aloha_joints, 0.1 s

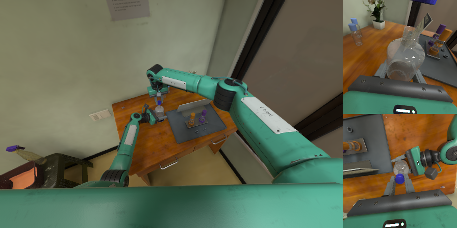R joints 77 -2 -91 52 -100 82 -145, 689 66 190, -1 -1 -100, -33 94 -1, 24. L joints 21 -2 -2 63 67 -56 97, 700 53 48, 49 -79 -36, -85 -53 0, 59. Torso joints 725. Base. Head -1 52. Camera 132 0 776, 62 -1 -79, -2 -100 0
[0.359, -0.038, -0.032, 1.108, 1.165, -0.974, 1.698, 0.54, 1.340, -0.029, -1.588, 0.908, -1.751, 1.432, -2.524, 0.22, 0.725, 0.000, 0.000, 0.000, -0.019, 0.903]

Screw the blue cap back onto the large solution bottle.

[0.359, -0.038, -0.032, 1.107, 1.166, -0.974, 1.697, 0.49, 1.332, -0.057, -1.598, 0.856, -1.749, 1.417, -2.658, 0.00, 0.725, 0.000, 0.000, 0.000, -0.019, 0.902]
